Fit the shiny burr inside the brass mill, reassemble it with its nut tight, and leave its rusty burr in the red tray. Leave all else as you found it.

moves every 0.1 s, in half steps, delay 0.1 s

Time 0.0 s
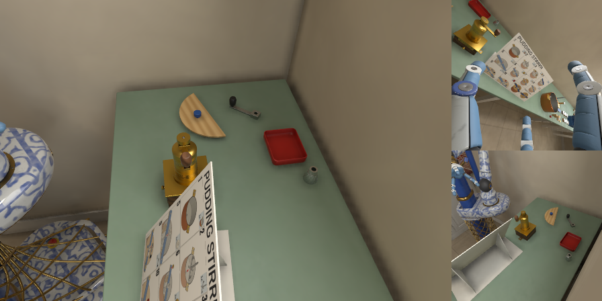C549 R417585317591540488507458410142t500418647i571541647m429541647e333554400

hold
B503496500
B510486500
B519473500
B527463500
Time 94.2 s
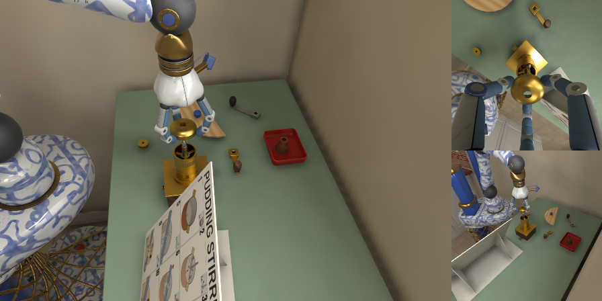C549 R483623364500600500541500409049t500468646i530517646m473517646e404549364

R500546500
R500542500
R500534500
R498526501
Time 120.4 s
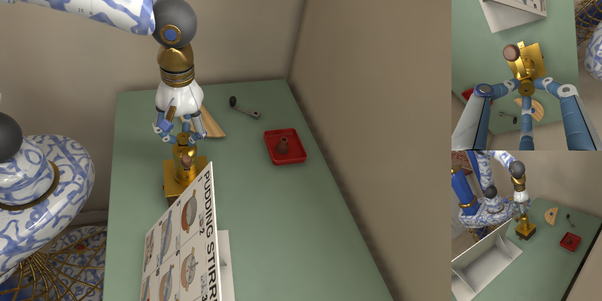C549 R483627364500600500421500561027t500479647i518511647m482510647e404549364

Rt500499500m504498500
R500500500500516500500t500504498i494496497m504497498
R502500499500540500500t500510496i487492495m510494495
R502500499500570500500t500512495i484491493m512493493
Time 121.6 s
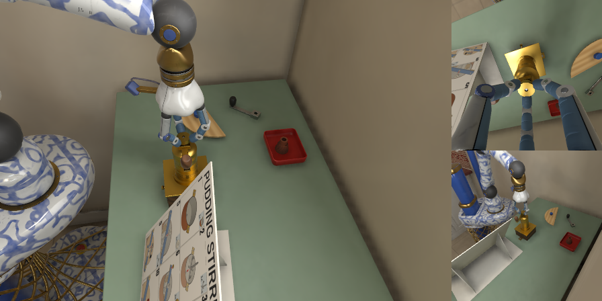C549 R483627364500600500582499557023t500480646i516510647m484510646e404549365

R500500500500618500500
R500498500500618500500
R500498500502618499500
R500500500502618499500
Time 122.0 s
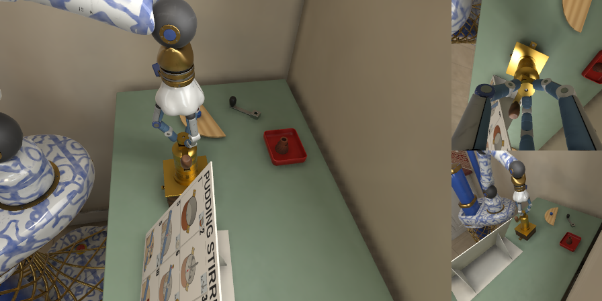C549 R484627364500600500599500484023t500480646i516510647m484510646e404549366

R498500501500616500500
R500500500500618500500
R500498500500618500500
R498498501502618499500t500514494i483489490m515488490
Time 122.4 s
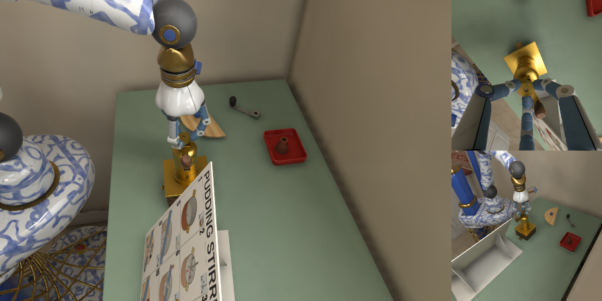C549 R483627364500600500553500415023t500480646i516510647m484510646e404549367

R501500502500618500500
R501500502500618500500
R501498502500618500500
R501498502499618498500
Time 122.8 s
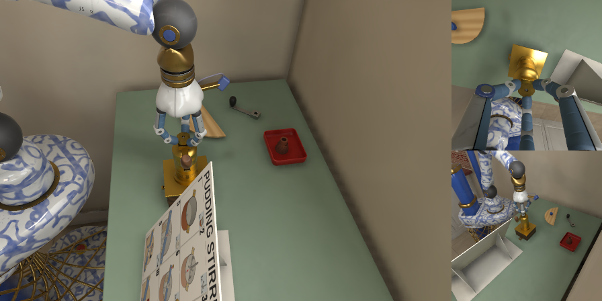C549 R483627364500600501470500405023t500480646i516510647m484510646e404549368

R501500502499618498500
R501498502500602500500
R501498502502580499500t500513494i484489491m515488491
R501498502500548500500t500507497i492495496m507494496
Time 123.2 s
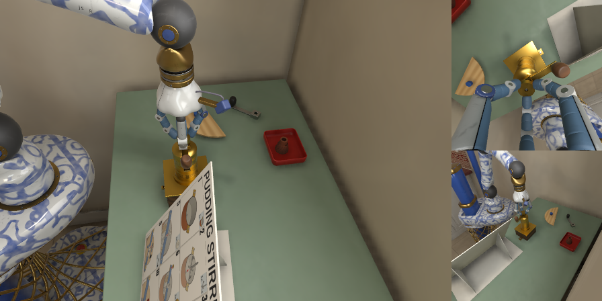C549 R483627364500600500413500450023t500481646i516511647m484510646e404549369

R501498502500516500500t500499500i499500500m500500501
Ri500501500m499501500
Rt500498500i501501500m498500500
Rt500498500i501501499m498500499
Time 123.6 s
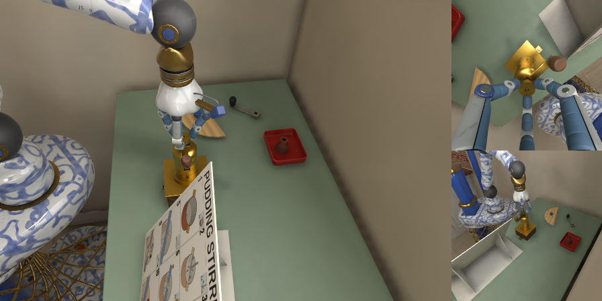C549 R483627364500600500410500456027t500479646i519512647m482512647e404549369

Rt500497499i502501499m497501499
Rt500496500i504502499m496502500
hold
R500500500500484500500i503500500
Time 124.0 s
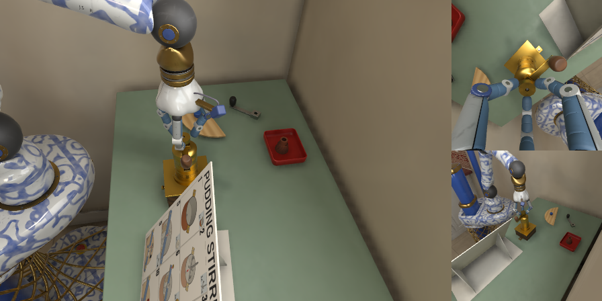C549 R483627364500600500410500456034t500475646i522514646m479513646e404549369

R500500500500460500500
R499500498500430500500i500499500
R500500500500404500500
R500500500500388500500
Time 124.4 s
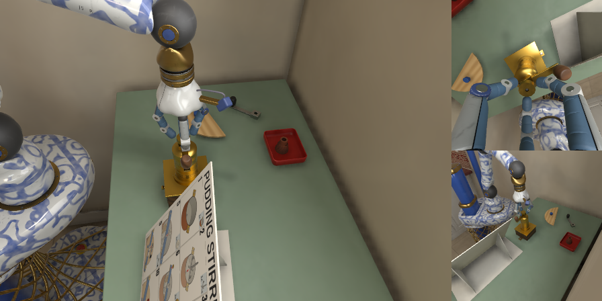C549 R483627364500600501440501420036t500474646i523513646m478513646e404549368

R500500500500382500500
R500500500500382500500
R500500500498382501500
R499500498498386501500
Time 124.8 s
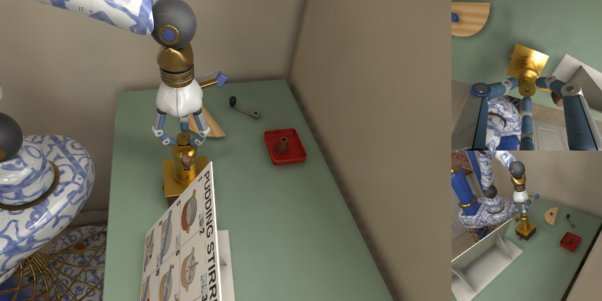C549 R483627364500600500532500405036t500474646i523513646m478513646e404549367

R500500500500384500500
R500498500500382500500
R500498500500382500500
R500500500500382500500
